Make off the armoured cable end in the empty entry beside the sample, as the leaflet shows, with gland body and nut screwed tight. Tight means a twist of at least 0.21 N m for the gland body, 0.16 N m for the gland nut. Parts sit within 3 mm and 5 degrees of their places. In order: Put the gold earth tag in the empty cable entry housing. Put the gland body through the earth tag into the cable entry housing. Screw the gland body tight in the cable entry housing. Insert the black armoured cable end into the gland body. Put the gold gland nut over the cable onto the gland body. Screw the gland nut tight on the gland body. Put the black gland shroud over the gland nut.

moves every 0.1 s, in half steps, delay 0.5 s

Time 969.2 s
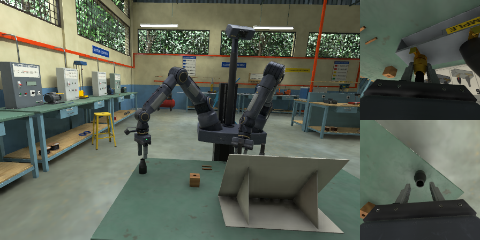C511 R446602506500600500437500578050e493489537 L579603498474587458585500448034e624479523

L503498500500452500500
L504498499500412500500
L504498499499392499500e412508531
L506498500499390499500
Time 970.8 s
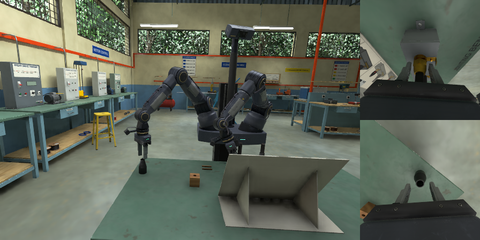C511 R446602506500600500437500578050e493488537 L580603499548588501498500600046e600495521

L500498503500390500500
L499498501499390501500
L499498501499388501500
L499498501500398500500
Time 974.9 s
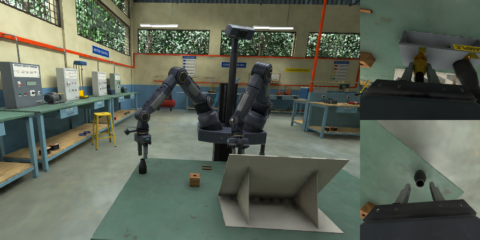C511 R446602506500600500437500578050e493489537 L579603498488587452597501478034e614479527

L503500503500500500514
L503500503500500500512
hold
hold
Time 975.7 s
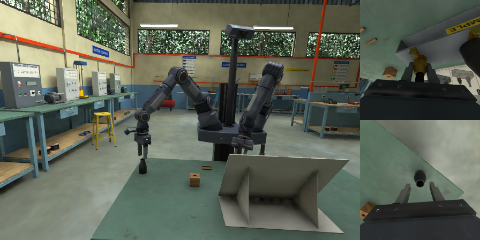C511 R446603506500600500437500578050e493488537 L579603498475587459585500447037e622479524

L501498499500424500500
L501498499497404500500e422506530
L504498499497400500500
L508498500500398500500e456524502
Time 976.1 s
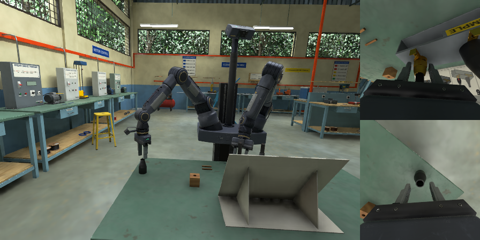C511 R446602506500600500437500578050e493488537 L579603498475588459586500449046e622479524

L507498505500394500500
L507500507500390500500
L504500507500392500500
L505500506501388501500
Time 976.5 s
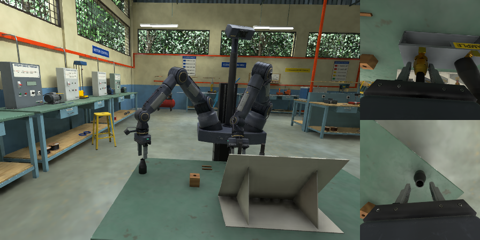C511 R446603506500600500437500578050e493489537 L579603497505587451599500512046e607480530

L505500506501390501500
L503500506500392500500
L503500506500392500500
L503500506500392500500
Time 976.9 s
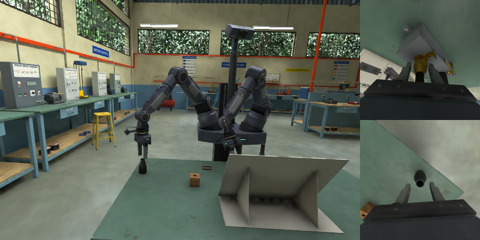C511 R446602506500600500437500578050e493488537 L580603498539587471559501581046e600488527

L501498504501390501500e536530462
L500500506501388501500
L500500506500390500500
L498498504500390500500
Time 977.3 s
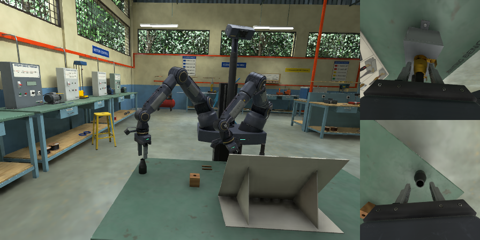C511 R446603506500600500437500578050e493488537 L580603499548587509480501598046e601496521

L498498504499390501500
L499498501499390501500
L499498501500388500500
L500498500501412501500
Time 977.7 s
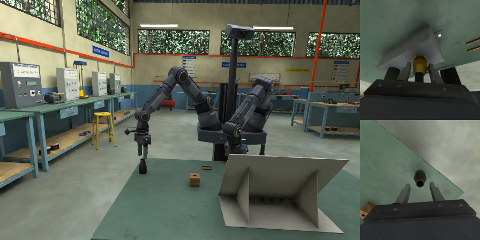C511 R446602506500600500437500578050e493488537 L580603500525587542414500550046e610500514

L503498500500456500500
L501498501500490500460
L500498503499500501460
L501500501499500501460
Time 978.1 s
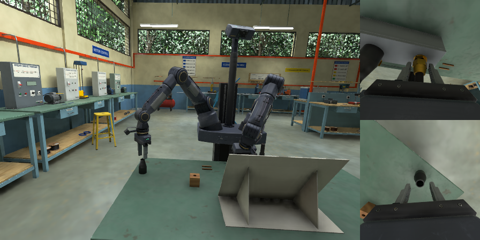C511 R446602506500600500437500578050e493488537 L579603500486588546405500469046e623494513

hold
L503498500500502500466
hold
L503500503500522500500
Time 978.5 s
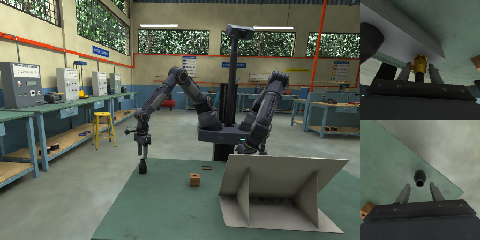C511 R446603506500600500437500578050e493488537 L579603500476588542413500451046e626492513

L504500502500564500500
L505500503500598500500
L507500502500612500500
L506500500500610500500
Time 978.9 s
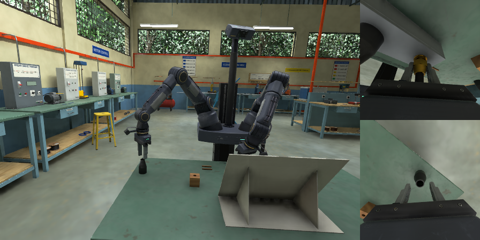C511 R446602506500600500437500578050e493488537 L579603500477588542413500451034e626492513

L506500500500610500500
L506500500500610500500
L504500499500612500500
L504500499500610500500
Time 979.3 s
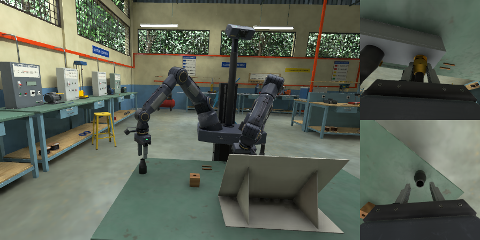C511 R446603506500600500437500578050e493488537 L579603500506587548401500512034e616498512

L503500497500608500500
L503500497500610500500
L502500496500608500500
L500500497500608500500e504466523
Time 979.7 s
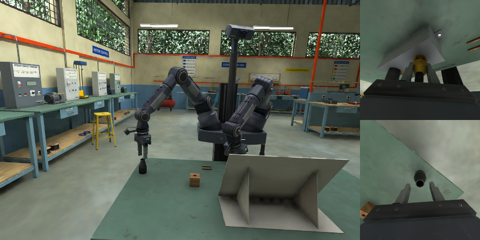C511 R446602506500600500437500578050e493488537 L580603499540587527444500583034e604499517

L500500497500610500500
L499500499500608500500
L497500497501608499500
L497500497501610499500
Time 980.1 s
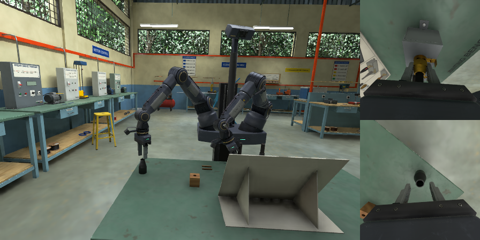C511 R446602506500600500437500578050e493488537 L580603498547587488523500597034e600492524

L497500497500606500500
L499500501501604499500e566488475
L497500503501608499500e599502451
L498500504501592499500
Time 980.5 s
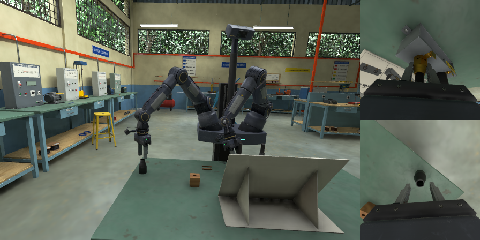C511 R446602506500600500437500578050e493489537 L580603498523587457588501548034e603483529

L500500503499550499500
hold
hold
hold
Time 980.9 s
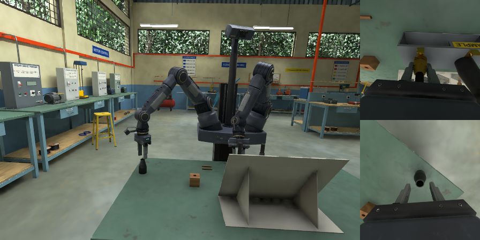C511 R446602505500600500437500578050e493489537 L579603498484587454595501468034e618480525

L501500501500500500514
L501500501500500500512
hold
hold
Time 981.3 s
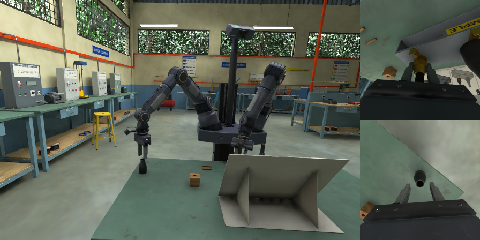C511 R446603506500600500437500578050e493488537 L579603498475587458585500448034e625480522

L501500501
hold
L503498500500482500500
L501498499500438500500
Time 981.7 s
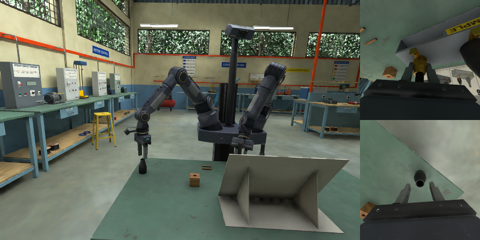C511 R446602506500600500437500578050e493488537 L579604498474587459585500448037e625480522

L503498497499404499500
L504498499499390499500
L507498502500388500500
L507498505500388500500
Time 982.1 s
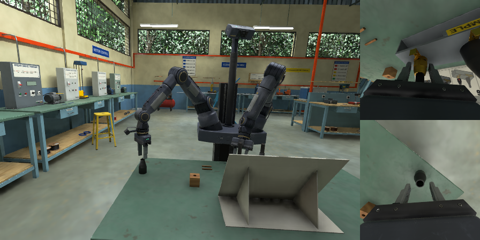C511 R446602506500600500437500578050e493488537 L579604498477587458588500453046e623480523

L507498505500388500500e471540483
L505500506500390500500e480544475
L505500506500388500500e486546472
L504500507500388500500
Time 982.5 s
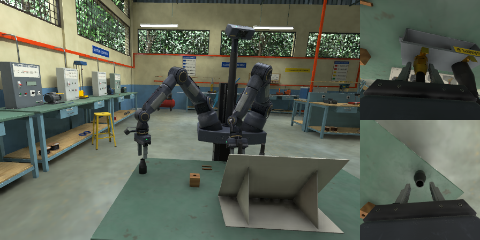C511 R446603506500600500437500578050e493488537 L579604497513587453596500527046e606482528

L504500507501390501500
L504500507501392501500
L503500506500390500500
L501500504500390500500
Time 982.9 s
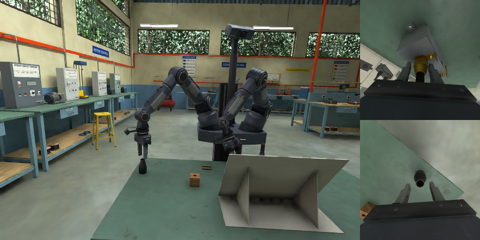C511 R446602506500600500437500578050e493488537 L580603498544587478544501590046e601491524

L500500506500388500500
L498498504500390500500
L498498504500390500500
L500498503500388503500
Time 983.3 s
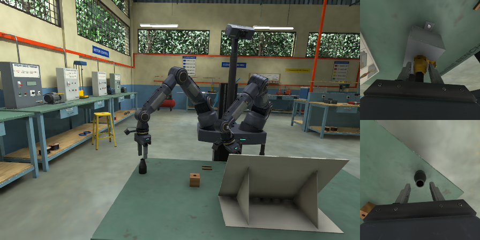C511 R446602506500600500437500578050e493488537 L580603499545588518463500593046e603498518

L500498503500390503500
L499498501500392500500
L499498501500408500500
L500498500500450500500
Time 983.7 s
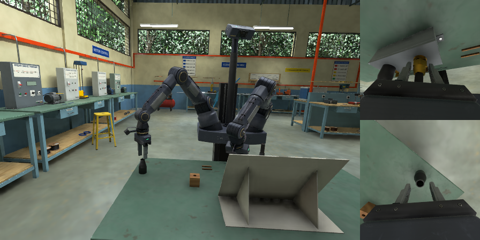C511 R446602506500600500437500578050e493488537 L579604500517587546406501534046e613500513

L503498500500486500460
L501500501500500500460
L503500503499502501460
hold
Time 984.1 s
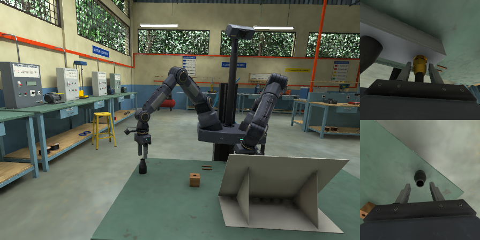C511 R446602506500600500437500578050e493488537 L579604500479588544410500457046e626493513

hold
L501498501500500500464
hold
hold
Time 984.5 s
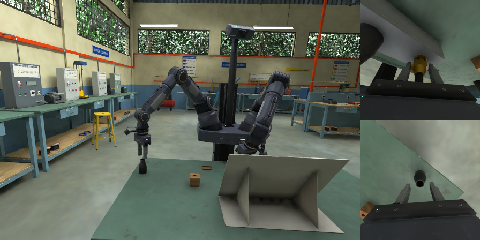C511 R446603506500600500437500578050e493488537 L579604499476588542413500451046e627493513

L501498501500518500500
L503498503500562500500
L505498503500598500500
L505498503500610500500
L504498502500610500500
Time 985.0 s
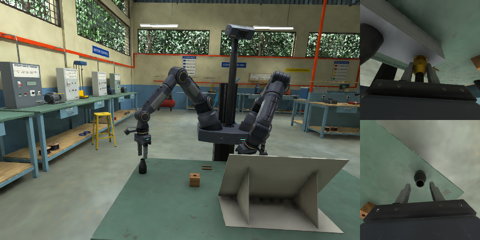C511 R446602506500600500437500578050e493488537 L579604500476588542413500451034e627493513

L506498500500612500500
L506498500500614500500
L504498499500614500500
L504498499500612500500
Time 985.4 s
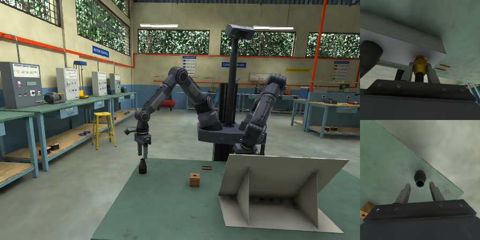C511 R446603506500600500437500578050e493488537 L579604500501588548400500501034e617498512

L503498497500612500500e475480526
L503498497500610500500
L502498496500610500500
L500498497500612500500
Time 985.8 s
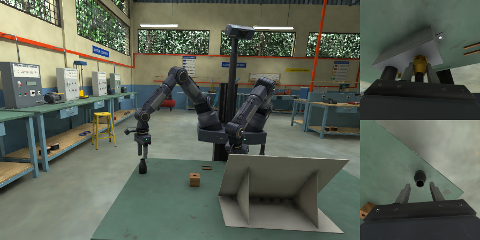C511 R446602506500600500437500578050e493488537 L580604499537588531434500575034e605500516

L500498497500610500500
L499498496499610499500
L497498497499610499500e525464515
L497498497500608500500
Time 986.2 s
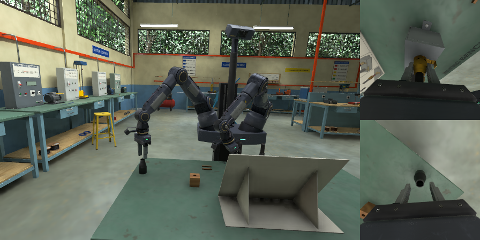C511 R446602506500600500437500578050e493488537 L580604499548588493514500599034e601493522

L496498498500610500500
L497498500499606499500
L497498500500604497500e579494472
L497498503500596497500
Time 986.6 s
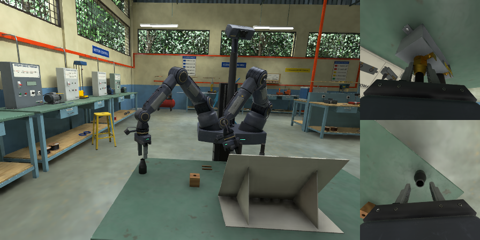C511 R446602506500600500437500578050e493489537 L580604498526587459583501555034e604484528

L500498503499558499500
hold
hold
hold
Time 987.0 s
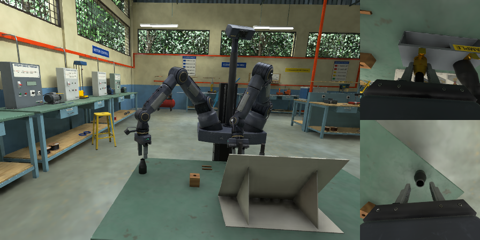C511 R446602506500600500437500578050e493489537 L579604498488587453597500477034e618480525

L500498503500504500514
hold
hold
hold
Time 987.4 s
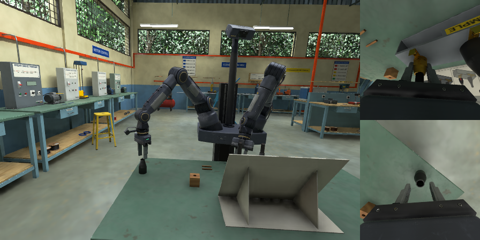C511 R446603506500600500437500578050e493489537 L579604498473588460584500445034e625480522

hold
hold
R503508503
R503518503
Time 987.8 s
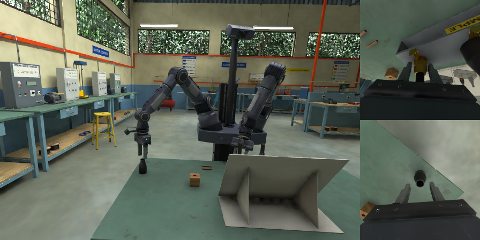C511 R446602506500600500437500578050e493489537 L578604498473588460583500444048e625480523

R503522503
R501518501
R501512501
hold
hold
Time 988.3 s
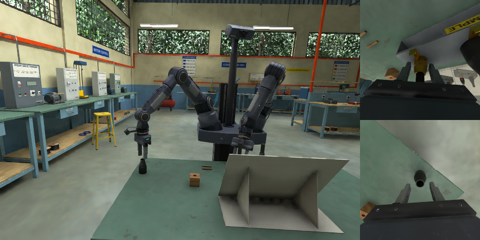C511 R446604506500600500437500578050e492490537 L579604498473588460583500444048e625480523

hold
hold
R503496503
R503494503
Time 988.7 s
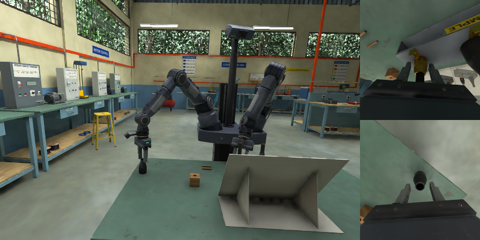C511 R446608506500600500437500578050e491492536 L579604498473588460583500444048e625480523

hold
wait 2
R503498500500500500460
R503498500500500500460
R501498501500500500460
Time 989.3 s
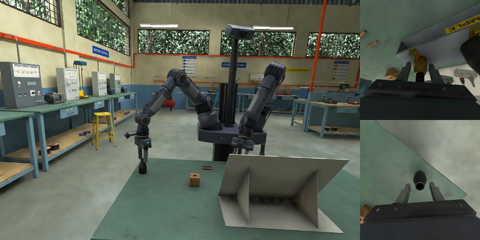C511 R447607506500600500437500578050e492491536 L579604498473588460583500444048e625480523

hold
hold
R503498503500500500463
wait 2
R501492501
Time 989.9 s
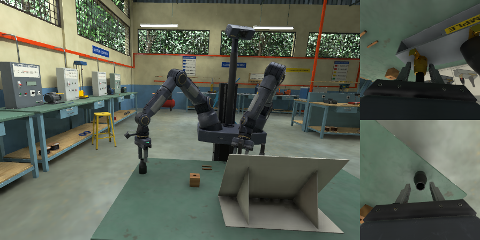C511 R447607506500600500437500578044e491491536 L579604498473588460583500444048e625480523

R501480501
R501464501
R501448501e519474507
R503448500e519474507
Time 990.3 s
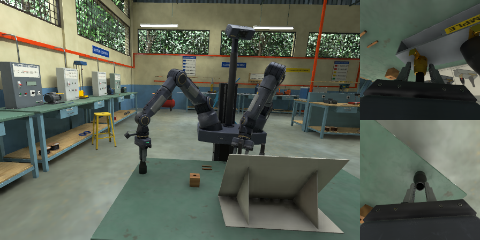C511 R447607506500600500437500578024e491491536 L579604498473588460583500444048e625480523

R503460500
R501474501
hold
hold
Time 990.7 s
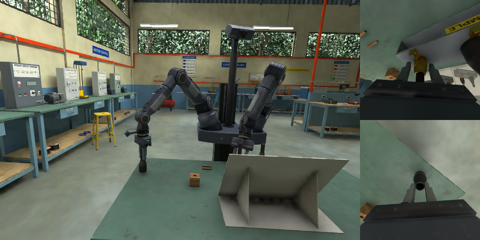C511 R446602506500600500437500578024e494487538 L578604498473588460583500444048e625480523

R503498503
hold
R508494500 L504492504
R521490500 L508482509
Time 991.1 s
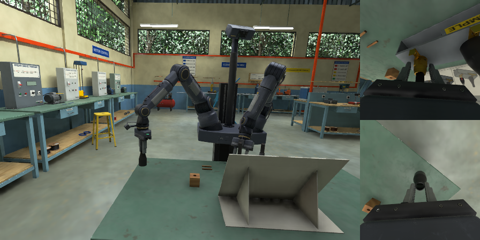C511 R447595506500600500437500578024e495484539 L579604498473588460583500444048e625480522

R543482499 L513466518
R564474499500498500500 L519446524500498500500
R582468499 L526434525501492499500
R594464497 L531432520503484497500
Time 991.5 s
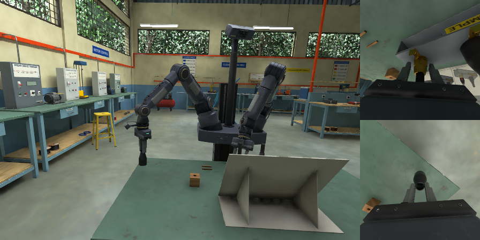C511 R447595506500600500437500578024e496484539 L579603498473588460583500444048e625480523

R588466496 L533444516506480495500e450438618
R562476498500498500500 L528464510509482495500
R540486499 L513470499504482499500
R531488499 L509472492503484500500
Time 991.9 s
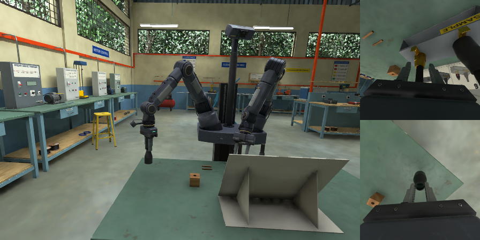C511 R460590505500600500436500577024e503476542 L582593502474588460584500446048e628469534

R530488500 L513470494501484499500e381524613
R530488500 L519470497503484497500e418526585
R533488500 L519472497503484497500e444522561
R533488500 L519476497503484497500e461520543
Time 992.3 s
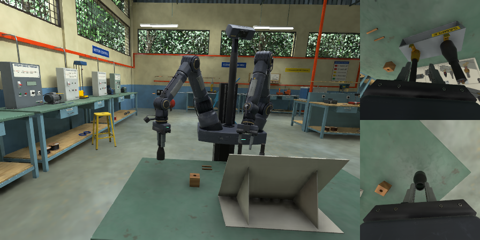C511 R474585504500600500436500577024e511470545 L588584504482590461591501458048e613460558

R540484499500498500500 L527470497506476497500e461524540
R572472497 L554450492514452498500
R604460496500498500500 L584438489521432497500
R615456496 L606454486524426500500
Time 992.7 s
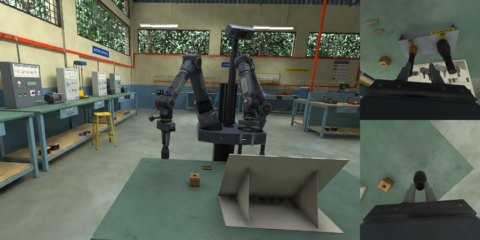C511 R480583504500600500436500577024e514467547 L590577503487591462595501469048e594465577

R619456495501498499500 L616478482524424503500
R618458494501496499500 L616510479522424507500
R616458495 L607534482519426510500
R615458496500498500500 L588550488518432511500
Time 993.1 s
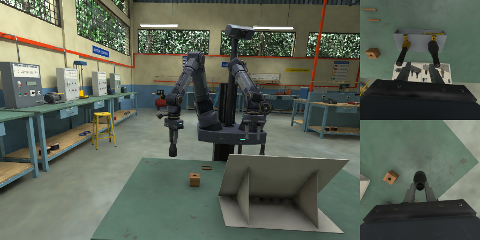C511 R495577503500600499435500576024e521462552 L601568501500595469600501501048e584471585

R613458498e545488524 L568558492514442512500
R615458496500498500500 L551556494509452510500
R618456496 L539548495507462507500
R616456495501498499500 L524534497505474506500
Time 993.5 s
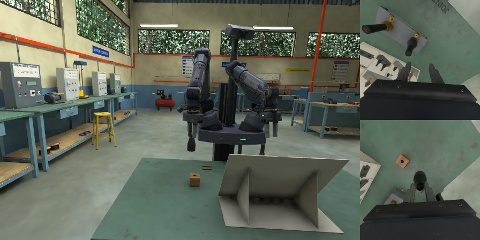C511 R520568502500600500434500575024e531457560 L625568497507599488583500556048e583476564

R614458495501496499500 L513520499501486504500
R612458496 L506508500500494503500
R608462497499498499500
R594472497499498499500 L501498501
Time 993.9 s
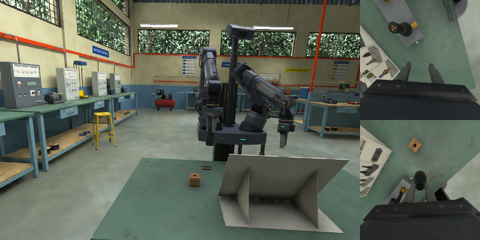C511 R545559501500600500433500574024e540455565 L637580495502600499556500583048e588483544

R574484498
R540508499
R511522501
hold
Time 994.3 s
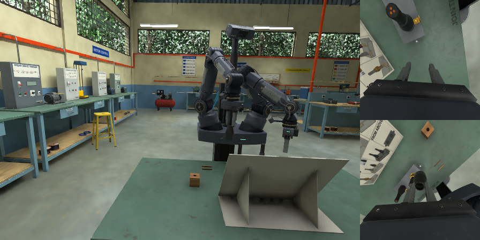C511 R569550499500600500431500573024e549455566 L639583495500600500550500586048e589484540

hold
hold
R500500503
hold
